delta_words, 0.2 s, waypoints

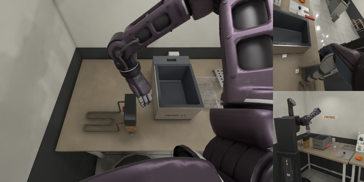R 10 426 260, -15 98 16, 74 22 -64, 80, tips 12 -7 104, 17 86 105, 4 85 105, -11 85 103, -24 85 87. Base. Head -16 58. Camera 675, 0 85 53, 100 0 0

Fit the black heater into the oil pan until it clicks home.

R left 19 near 21 tipnear 1 ccw 25 tipright 1 close 1t500500500i500500500m500500500r500500500l500500500 B500500500 E501500
